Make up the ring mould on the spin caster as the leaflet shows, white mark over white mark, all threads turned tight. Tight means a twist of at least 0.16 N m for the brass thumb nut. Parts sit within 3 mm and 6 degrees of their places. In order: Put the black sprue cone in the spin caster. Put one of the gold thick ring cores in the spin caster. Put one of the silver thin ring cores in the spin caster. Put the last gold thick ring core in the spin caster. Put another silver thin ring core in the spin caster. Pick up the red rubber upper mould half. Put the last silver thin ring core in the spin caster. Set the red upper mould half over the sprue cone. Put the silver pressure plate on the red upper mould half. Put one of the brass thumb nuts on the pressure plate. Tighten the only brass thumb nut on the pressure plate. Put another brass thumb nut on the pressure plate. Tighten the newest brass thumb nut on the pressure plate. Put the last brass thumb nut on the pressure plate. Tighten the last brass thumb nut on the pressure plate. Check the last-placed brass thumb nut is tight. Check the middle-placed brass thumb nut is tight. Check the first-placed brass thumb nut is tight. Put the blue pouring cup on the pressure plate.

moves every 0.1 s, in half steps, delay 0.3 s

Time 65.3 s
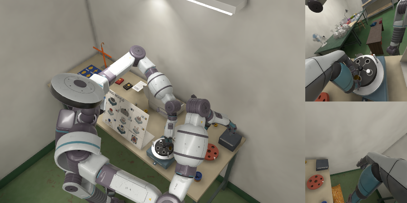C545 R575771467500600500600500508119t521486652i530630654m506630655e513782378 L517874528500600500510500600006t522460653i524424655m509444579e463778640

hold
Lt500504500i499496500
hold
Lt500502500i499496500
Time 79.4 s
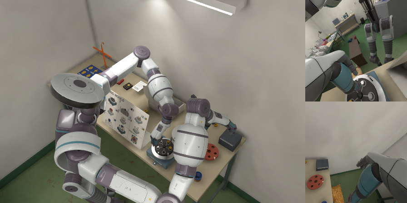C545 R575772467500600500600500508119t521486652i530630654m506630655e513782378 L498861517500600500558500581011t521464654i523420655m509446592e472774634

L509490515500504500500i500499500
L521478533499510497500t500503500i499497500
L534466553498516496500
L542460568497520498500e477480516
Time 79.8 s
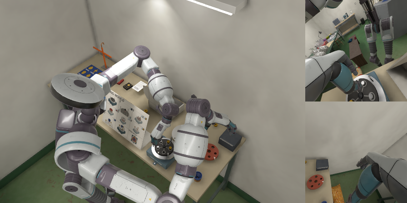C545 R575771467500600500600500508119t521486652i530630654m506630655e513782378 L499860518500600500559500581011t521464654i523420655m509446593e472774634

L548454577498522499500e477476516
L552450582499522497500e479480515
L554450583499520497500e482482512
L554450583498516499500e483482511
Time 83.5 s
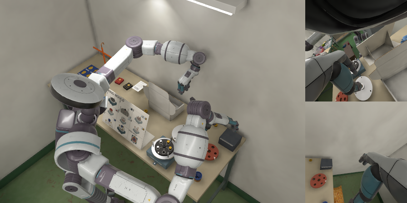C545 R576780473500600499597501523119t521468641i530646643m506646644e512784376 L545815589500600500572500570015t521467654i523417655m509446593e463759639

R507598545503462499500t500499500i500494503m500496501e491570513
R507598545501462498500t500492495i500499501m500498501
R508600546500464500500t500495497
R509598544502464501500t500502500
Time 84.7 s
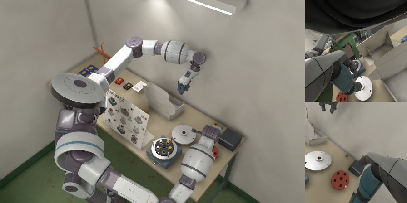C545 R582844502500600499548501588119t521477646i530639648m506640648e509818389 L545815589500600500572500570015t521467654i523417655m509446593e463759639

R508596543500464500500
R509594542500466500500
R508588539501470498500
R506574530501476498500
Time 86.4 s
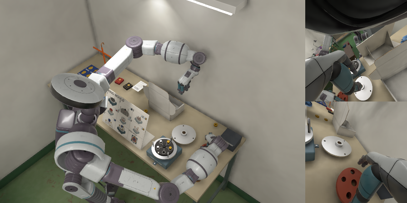C545 R585889518501600500501500600119t521476646i530640647m506641648e509832415 L545815589500600500572500570015t521467654i523417655m509446593e463759639

hold
R500502500
hold
Rt500504502i500497502m500496502
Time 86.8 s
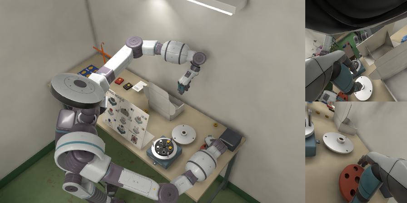C545 R585895518501600500501500600119t521476646i530640647m506641648e508834416 L545815589500600500572500570015t521467654i523417655m509446593e463759639

Rt500505503i500495503m500495503
Rt500505503i500495503m500495503
Ri500495503m500495503
Rt500504502i500496503m500495503
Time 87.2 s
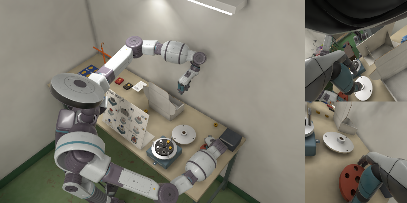C545 R585895518501600500501500600119t521478647i530637649m506638650e508834415 L545815589500600500572500570015t521467654i523417655m509446593e463759639

Rt500504502i500495502m500495502
Rt500504502i500494502m500495501
Rt500501501i500499501m500495501
Rt501505501i500497501m500499500
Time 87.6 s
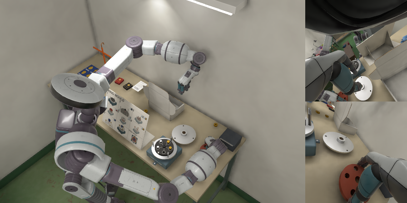C545 R585895518501600500501500600119t521483650i530633652m506632654e508834415 L545815589500600500572500570015t521467654i523417655m509446593e463759639

Rt501512502i500493502m500498500
R501502498t500517503i500489503m500496500
Rm500495501
Rt499512502i499489503m500494501
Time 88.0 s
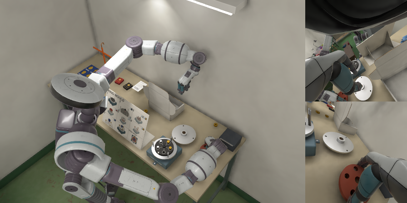C545 R585895518501600500501500600119t521485651i530631653m506630654e508834416 L545815589500600500572500570015t521467654i523417655m509446593e463759639

hold
hold
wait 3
R501500503
R501498503
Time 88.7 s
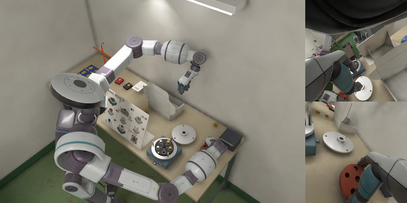C545 R585895518501600499501501600119t522489652i530630653m506630654e508834415 L545815589500600500572500570015t521467654i523417655m509446593e463759639

R499494502
R500488500
R501482498t498508501i500488503m500494501
R500476500
R498466499
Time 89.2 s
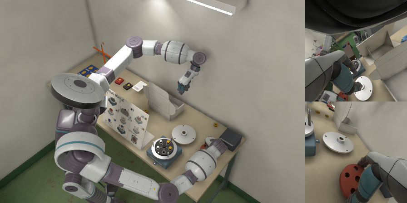C545 R585894518501600499501501600119t522490652i530630653m506630654e508834415 L545816589500600500572500570015t521467654i523417655m509446593e463759639

R499456497
R497442486500504500500
R491434473499510502500
R484442451502518501500
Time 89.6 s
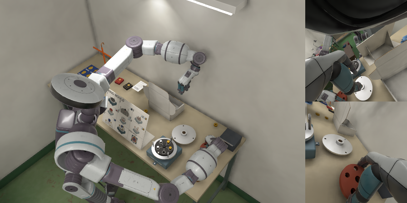C545 R585888518501600500501500600119t521490652i530630653m506630654e509831414 L545815589500600500572500570015t521467654i523417655m509446593e463759639

R478458435502524501500e480494413
R475472424502528501500e472496408
R477474425502528501500
R477478425501528503500
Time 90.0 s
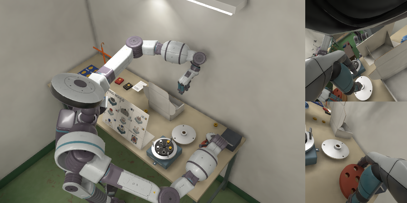C545 R582875508501600500514500599119t521490652i530630653m506630654e507829400 L545816589500600500572500570015t521467654i523417655m509446593e463759639

R474482426499528502500
R477480425500530500500
R477478425502530501500
R475478424501528503500
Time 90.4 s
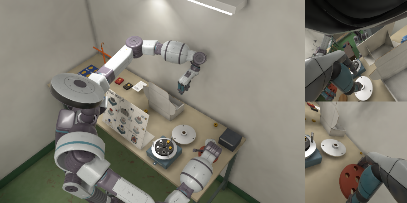C545 R577871494500600500532500595119t521490652i530630653m506629654e499829381 L545815589500600500572500570015t521467654i523417655m509446593e463759639

R476480427499526502500
R479482436499524502500e464482441
R483486446499520502500
R488488459500516500500t499507501m499494501
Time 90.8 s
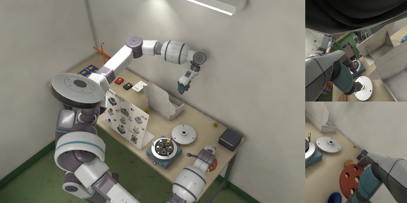C545 R572866476500600500554500584119t521490652i530630653m506629654e489827366 L545815589500600500572500570015t521467654i523417655m509446593e463759639

R491492473500510500500
R494494487
R499498494499502502500
hold
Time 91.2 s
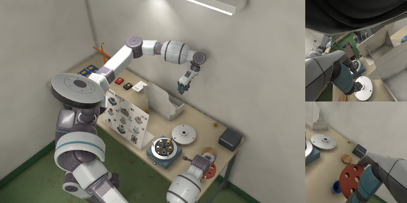C545 R569864467500600500564500577119t521490652i530629653m506629654e484825358 L545815589500600500572500570015t521467654i523417655m509446593e463759639

hold
L481500507500502500500
L457498515502504501500
L430496526502506501500e439500534
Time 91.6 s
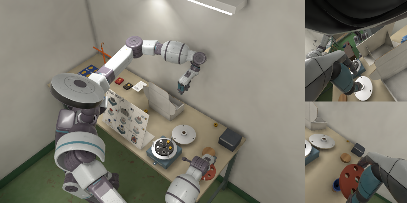C545 R568863466499600500565500576119t521489652i530629653m506629654e483825358 L545815589500600500572500570015t521467654i523417655m509446593e463759639

L412494533501508503500e427498538
L399494537501510503500
L394494538501510503500
L393498540501510503500
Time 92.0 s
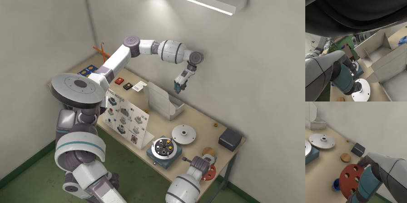C545 R569864466499600500565501576119t521489652i530629653m506629654e484825358 L535815593500600501574499567015t521467654i523417655m509446593e452759646

L396498542501508503500
L396502542499508502500
L397506545498506503500
R499498502 L396510549496504502500
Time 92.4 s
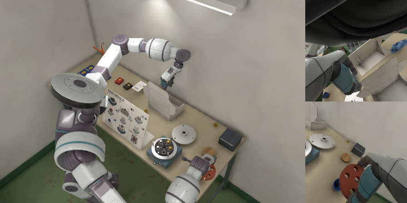C545 R568863466499600500565501576119t521489652i530629653m506629654e483824358 L512814602500600502579499562015t521467654i523417655m509446593e431763654

L398514550496502499500
L400520554496500499500
L404524556494500498500
L405530558492500497500e385534494
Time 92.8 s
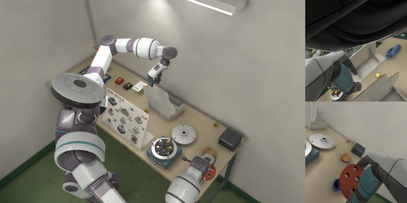C545 R568863466499600500565500576119t521489652i530629653m506629654e484824358 L490816612500600501581499559015t521467654i523417655m509446593e407769658

Re501500498 L411530556495498497500e391536488
L429522547497500498500e416518486
L450510537e443490489
L457516529501504503500e458480492
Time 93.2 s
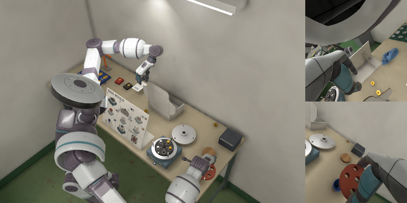C545 R568864466499600500565501576119t521489652i530629653m506629654e484826357 L470822624503600496581500559015t521467654i523417655m509446593e382776657

R500506500500500500500 L460512529e461482491
L458508532502506501500e459476490
L453508536503510502500e462464489
L449510538505512503500e464460489
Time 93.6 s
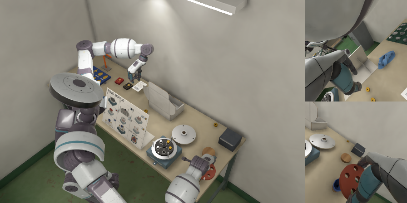C545 R568864466499600500565501576119t521489652i530629653m506629654e483825358 L458825632504600494582500558015t521467654i523417655m509446593e370773655

R500498500 L448508540505514503500e461460487
L442506546508520503500e460452484
L433510552511524505500e458442480
L437510549513524506500e465436480
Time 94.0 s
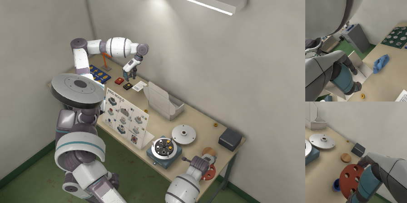C545 R568863466500600500565500576119t521489652i530629653m506629654e484824357 L448827640502600496586500551015t521467654i523417655m509446593e362765653

Rt499507501i501489503m500494501 L448516540511520505500e479434481
L465518528508514503500e493442486
L480520516505508503500e503456492
L493512507503504502500e507476497
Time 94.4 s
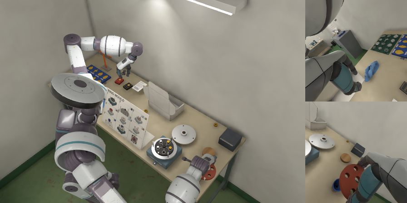C545 R568863466500600500565500576119t521489652i530629653m506629654e484824358 L433830652499600503594500535015t521467654i523417655m509446593e354752648

L498504503
hold
hold
E499500
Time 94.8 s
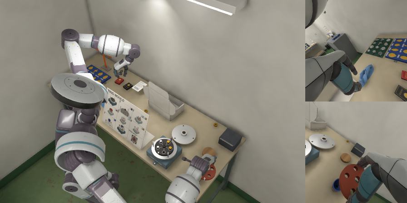C545 R568863466500600500565500576119t521489652i530629653m506629654e484825358 L431833654498600506595500531015t521467654i523417655m509446593e355746647

E487503
E465507
E436512
E406518
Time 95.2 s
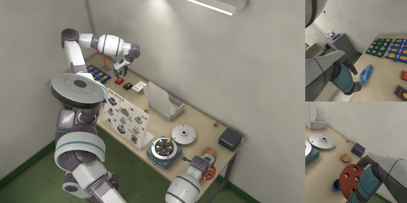C545 R568863466500600500565500576119t521489652i530629653m506629654e484824358 L431833654498600506595500531015t521467654i523417655m509446593e355746647

E379523
E358528
E343531
E335532
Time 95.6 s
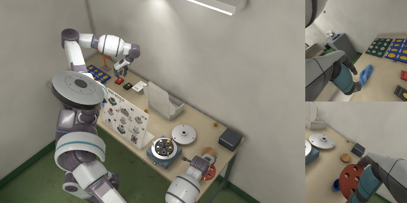C545 R568863466500600500565500576119t521489652i530629653m506629654e484825358 L431833654498600506595500531015t521467654i523417655m509446593e355746647

E335532
E343530
E358528
E380523
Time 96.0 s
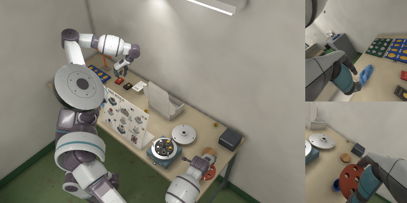C545 R568863466500600500565500576119t521489652i530629653m506629654e484825358 L431833654498600506595500531015t521467654i523417655m509446593e355746647

E408518
E439512
hold
Rt500507501i499489503
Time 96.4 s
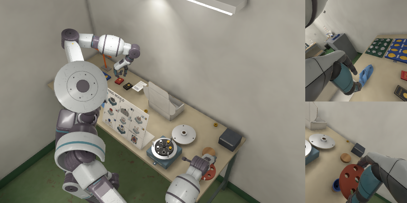C545 R568863466500600500565500576119t521489652i530629653m506629654e484825358 L431833654498600506595500531015t521467654i523417655m509446593e355746647

hold
hold
hold
hold
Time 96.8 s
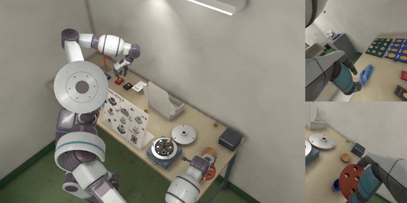C545 R568863466500600500565500576119t521489652i530629653m506629654e484825358 L431833654498600506595500531015t521467654i523417655m509446593e355746647

hold
E505499
E519497
E540494
E566491
E591487
E615484
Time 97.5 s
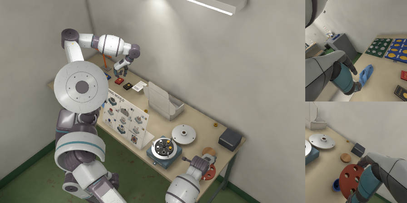C545 R568863466500600500565500576119t522489652i530629653m506629654e484825358 L431833654498600506595500531015t521467654i523417655m509446593e355746647

E635481
E653478
E666476
E675475
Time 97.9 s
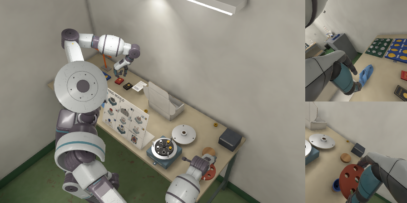C545 R568863466500600500565500576119t522489652i530629653m506629654e484825358 L431833654498600506595500531015t521467654i523417655m509446593e355746647

E679475
E678475
E673475
E663476
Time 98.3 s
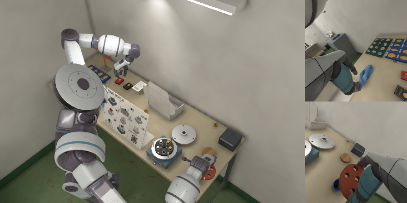C545 R568863466500600500565500576119t522489652i530629653m506629654e484825358 L431833654498600506595500531015t521467654i523417655m509446593e355746647

E649478
E631481
E610485
E585488
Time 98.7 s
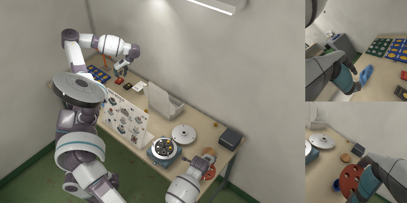C545 R568863466500600500565500576119t522489652i530629653m506629654e484825358 L431833654498600506595500531015t521467654i523417655m509446593e355746647

E559492
hold
hold
hold
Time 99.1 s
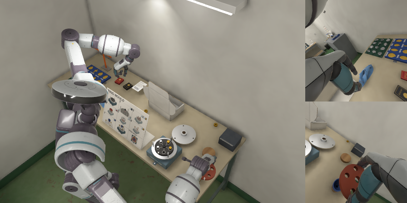C545 R568863466500600500565500576119t522489652i530629653m506629654e484825358 L431833654498600506595500531015t521467654i523417655m509446593e355746647

Rt498507501i501489503m499494501
hold
hold
hold
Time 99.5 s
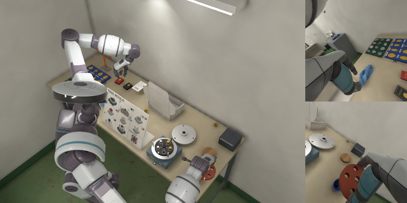C545 R568863466500600500565500576119t522489652i530629653m506629654e484825358 L431833654498600506595500531015t521467654i523417655m509446593e355746647

L516500498502506501500t500498500i500502500e516494506
L532498495506514500500e536486511
L550498492511522501500i500501500e552482515
L560498494513526503500e565486517
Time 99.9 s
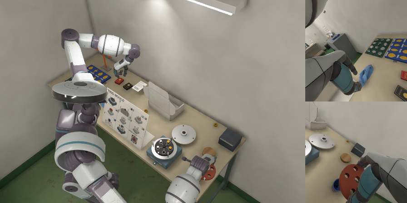C545 R568863466500600500565500576119t521488652i530629653m506628655e484825358 L432833654498600507595500530015t521467654i523417655m509446593e356745648

L558500492513524503500e565494517
L550498492511520501500e551498513
L536496494508516500500e536500509
L522500498506512500500e522500506
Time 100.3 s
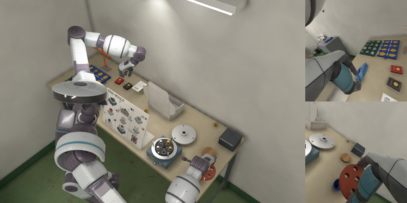C545 R568864466499600500565501576119t521488652i530629653m506628655e484825358 L443833653498599515599500513013t521465654i523419655m509446593e369743651

L512498499
hold
hold
hold
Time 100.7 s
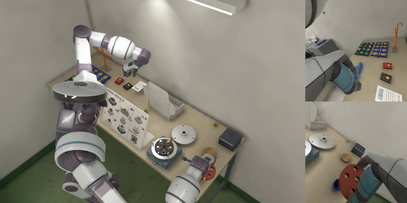C545 R568863466500600500565500576119t521488652i530629653m506628655e484824358 L449832652499598520600500504013t521465654i523418655m509446593e375743653

L498502499498494499500
L497506497496486499500e506488498
L496510493494476500500e510482497
L495512491493470498500e508488498
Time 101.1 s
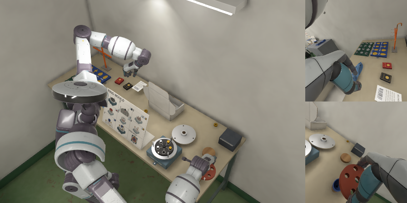C545 R568863466500600500565500576119t521488652i530629653m506628655e484824358 L449833652499598519600500506013t521465654i523418655m509446593e375743653

L495516489491466498500
L495514489491464496500
L492518488491464496500
L492518488490464494500
